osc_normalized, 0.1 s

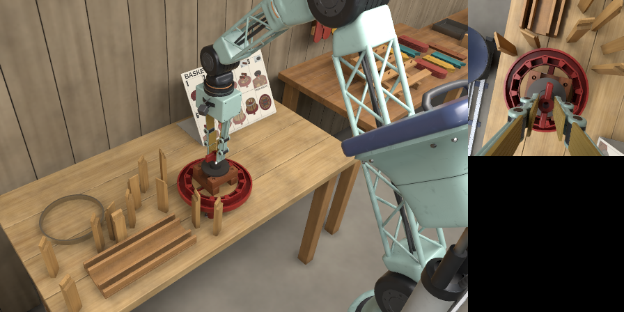R 750 -18 201, 0 0 -100, 100 9 0, 29. Base. Camera -66 687 1096, 55 -53 -64, -66 -75 6

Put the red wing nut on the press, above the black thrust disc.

[-0.001, 0.000, -0.012, 0.000, 0.000, 0.000, 1.00, 0.000, 0.000, 0.000]
